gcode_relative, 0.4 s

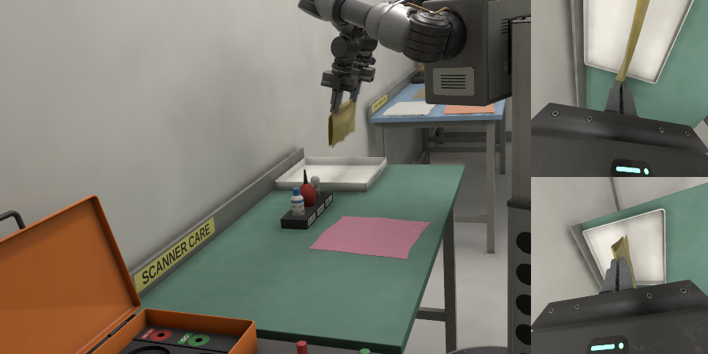R 643 -151 273, 24 10 -97, -90 -36 -25, 2. L 565 48 273, 23 9 -97, -90 -36 -25, 2. Base. Camera -781 1607 625, 72 -65 -27, -69 -72 -10

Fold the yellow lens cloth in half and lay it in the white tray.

T1 G91 G1 X0.0 Y0.0 Z0.0 A0.0 B0.0 C0.0 S0.5
T2 G91 G1 X0.0 Y0.0 Z0.0 A0.0 B0.0 C0.0 S0.0
M100 (base) 22.5 0.1 0.3
